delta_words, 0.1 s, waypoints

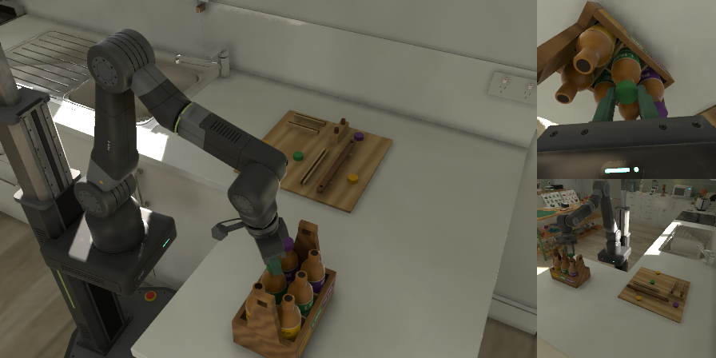R 9 841 693, 18 98 5, -31 1 95, 32. Camera 1924, 0 65 76, 100 0 0

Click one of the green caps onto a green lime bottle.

R right 1 up 8 tipleft 1 close 10
